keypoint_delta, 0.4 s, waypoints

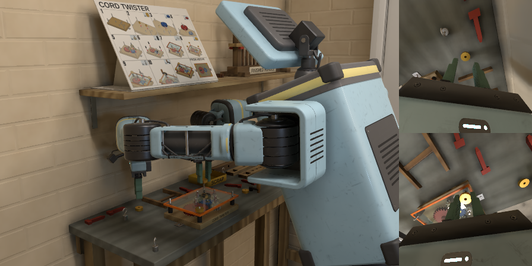R 11 454 1372, 0 100 0, 81 0 59, 24. L -212 475 1292, 0 100 0, -24 0 97, 36. Base. Camera 540, 0 21 98, 100 1 0

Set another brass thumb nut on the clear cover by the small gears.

R500508501519501514480501485 L500500500 B500500500
